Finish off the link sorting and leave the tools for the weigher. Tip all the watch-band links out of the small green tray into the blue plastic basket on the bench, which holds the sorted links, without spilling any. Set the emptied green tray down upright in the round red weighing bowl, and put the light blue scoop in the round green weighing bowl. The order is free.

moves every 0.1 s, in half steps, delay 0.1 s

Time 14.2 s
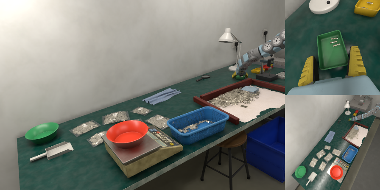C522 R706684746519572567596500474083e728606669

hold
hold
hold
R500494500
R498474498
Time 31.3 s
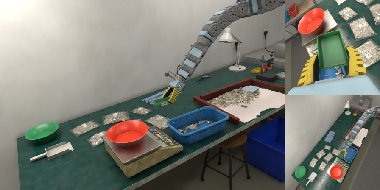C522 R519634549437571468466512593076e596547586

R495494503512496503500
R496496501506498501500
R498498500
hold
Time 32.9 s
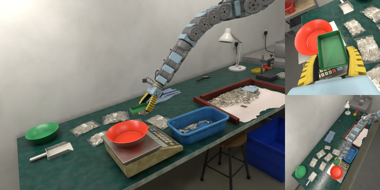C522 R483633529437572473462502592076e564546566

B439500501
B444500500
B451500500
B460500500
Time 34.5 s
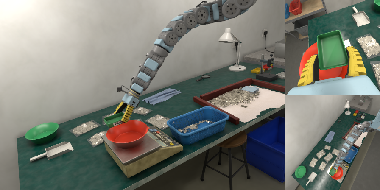C522 R455633505439571465450500587076e529544545

R555560457500484498500
R538570470500492498500
R515570487
R502558502
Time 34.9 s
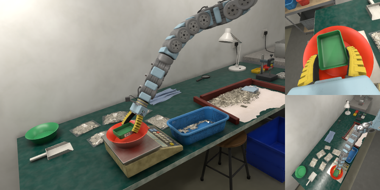C522 R464646497444572459441500581076e533555544

R504546501
R502532500
R500524502
R500514502
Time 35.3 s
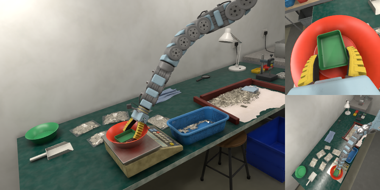C522 R465655497444572459441500581076e533564542

R500506500500500500511
hold
hold
hold
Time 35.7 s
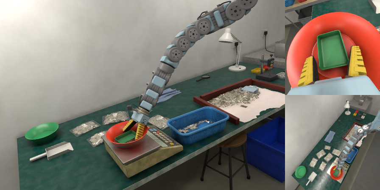C522 R465656497444572459441500581092e533566542

R500496500
R498476500
R498454500
R500440502
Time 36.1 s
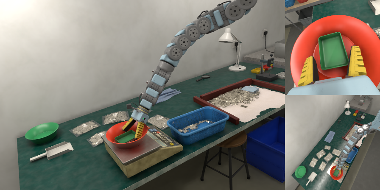C522 R464652497443572460442500581092e533564542

R502436500
R500444502
R500462500
R498480500
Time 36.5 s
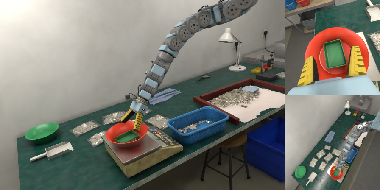C522 R465640497444572460442500581092e534552545

hold
hold
hold
hold
R495502511500508498500
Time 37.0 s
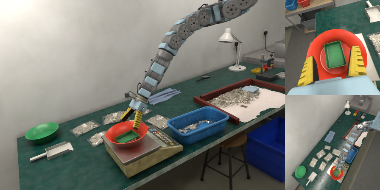C522 R464638497444572459441500581092e533550544

R488502526501518496500
R481502539501526496500
R475502546503530495500
R474504551503534495500
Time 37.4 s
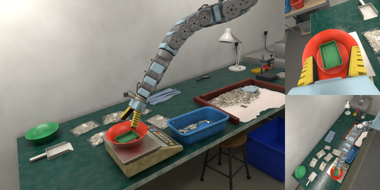C522 R462639502441573466451501587092e534550545

R473502555503538495500
R480504559504538493500e503516503
R477502556502538492500e504514501
R480504559502538492500e502518500
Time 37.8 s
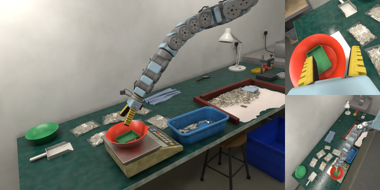C522 R457639514438577484476501597092e534552545

R484504560503538495500e504524499
R488502563503540495500
R491502566501540494500
R498506563501538494500
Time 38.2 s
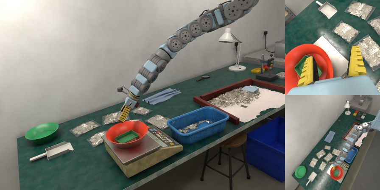C522 R453640527440580502505501600092e534555546

R502506564501538496500
R507510561499538496500
R512516564499540494500
R517520561499540496500
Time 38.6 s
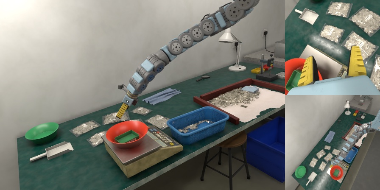C522 R453641541447583517533501594092e535560546

R523522561501538496500e517544488
R531530560501538496500e518548486
R534530559500538498500e512542491
R536530557500538498500e512538492
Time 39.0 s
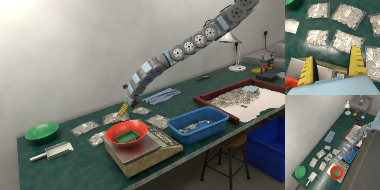C522 R458646554457585530558501581092e538569545

R545534553498538498500
R547532554500540500500e509526504
R551532555500540498500e508520508
R558532552500538498500e512522511
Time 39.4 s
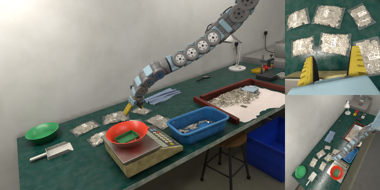C522 R467653567468586540579501561092e541576545

R564530552500538498500e520520513
R568524552500538498500
R571520555500538498500
R584520556500538500500
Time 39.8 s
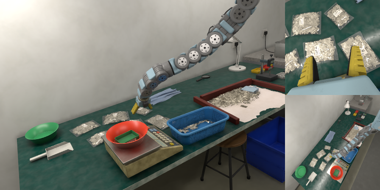C522 R481659579482586547594501535092e545581547

R589516557500536500500
R594512554500534498500
R592506556502530498500
R597506553502526498500
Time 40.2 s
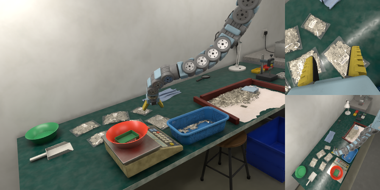C522 R500663591495587550600501509092e557590547

R599504551500522498500
R600502547500520498500e558532497
R598500547502518498500
R598498549502518498500
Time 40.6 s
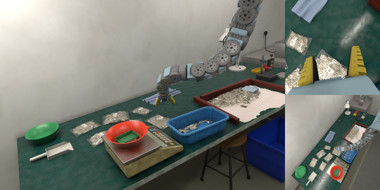C522 R522664602504587549600500491092e569597545

R600500547502518498500
R598500545502516498500
R601502544500514498500
R600498547502516498500
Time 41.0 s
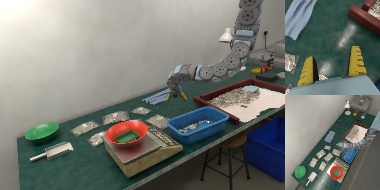C522 R544664612511587549598501478092e582602546

R600500546500516498500
R598498545500514498500
R598500545500514498500
R603502544502516498500
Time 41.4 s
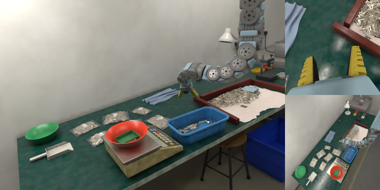C522 R566664622516587547594500467092e593605549

R600498547502516498500
R599500543500514498500
R601500544500514498500
R601500544500514500500
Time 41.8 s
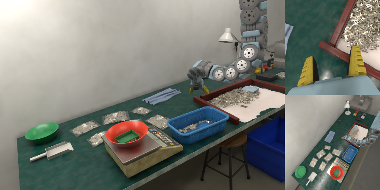C522 R588664632522586545590500457092e604607554

R599498543500514500500
R601500542500512498500
R604500540502512498500
R604500540502514498500
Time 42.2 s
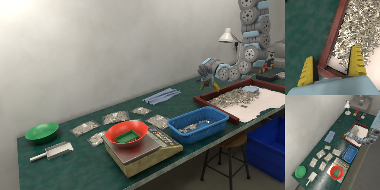C522 R611664642526586543585500448092e615609561

R602498538500512500500
R602498540500512500500
R603500536500512498500e541502534
R603498536500512498500e541500536
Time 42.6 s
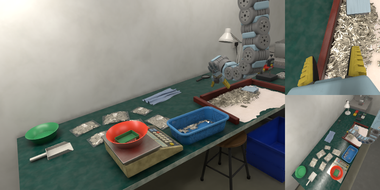C522 R634664650530586540580500440092e626610568

R603498536500512500497e547500537
R605498536500510500500e550498540
R603500534500510500487e551496538
R605498532500510498500
